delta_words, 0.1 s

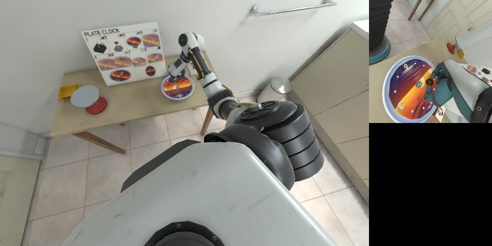R -44 562 538, -5 99 16, -85 4 -53, 9, tips 17 30 107, 18 62 108, 7 45 63, -10 43 56, -22 42 51. Base. Head -35 65. Camera 1505, 0 91 42, 100 0 0

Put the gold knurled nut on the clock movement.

R left 2 down 22 away 1 tipnear 8 cw 2 tipright 3 close 9t499504497i501493496m500500500r500499500l501499500 B500500500 E501500
